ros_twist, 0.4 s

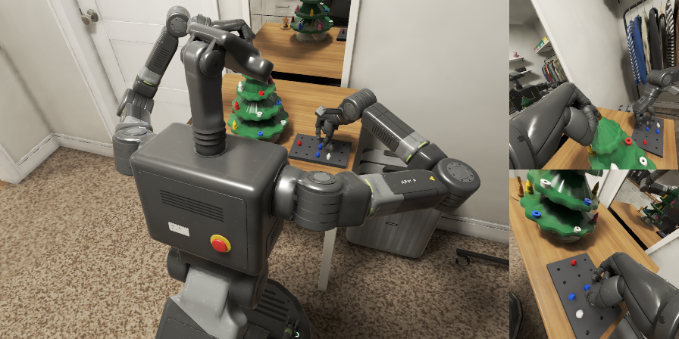R 480 -129 854, -11 13 -99, 77 64 0, 13, tips 15 27 124, 15 67 126, 7 43 74, -10 40 66, -22 39 59. L 500 110 1118, 9 -58 -81, -67 56 -48, 0, tips 21 -44 80, 17 -51 125, 6 -44 74, -10 -40 66, -22 -39 60. Base. Camera -391 -315 1596, 64 32 -70, 39 -92 -7

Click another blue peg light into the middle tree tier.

right_twist: {linear: {x: 0.003, y: 0.002, z: -0.045}, angular: {x: 0.00, y: 0.00, z: 0.00}}
right_gripper: {position: 0.002}
right_thumb: {thumb_x: -0.001, thumb_y: 0.017, thumb_z: -0.001}
right_index: {index_x: 0.003, index_y: -0.020, index_z: 0.000}
right_middle: {middle_x: 0.000, middle_y: 0.000, middle_z: 0.000}
right_ring: {ring_x: 0.000, ring_y: 0.000, ring_z: 0.000}
right_little: {little_x: 0.000, little_y: 0.000, little_z: 0.000}
left_twist: {linear: {x: 0.000, y: 0.000, z: 0.000}, angular: {x: 0.00, y: 0.00, z: 0.00}}
left_gripper: {position: 0.000}
left_thumb: {thumb_x: 0.000, thumb_y: 0.000, thumb_z: 0.000}
left_index: {index_x: 0.000, index_y: 0.000, index_z: 0.000}
left_middle: {middle_x: 0.000, middle_y: 0.000, middle_z: 0.000}
left_ring: {ring_x: 0.000, ring_y: 0.000, ring_z: 0.000}
left_little: {little_x: 0.000, little_y: 0.000, little_z: 0.000}
cmd_vel: {linear: {x: 0.000, y: 0.000}, angular: {z: 0.000}}
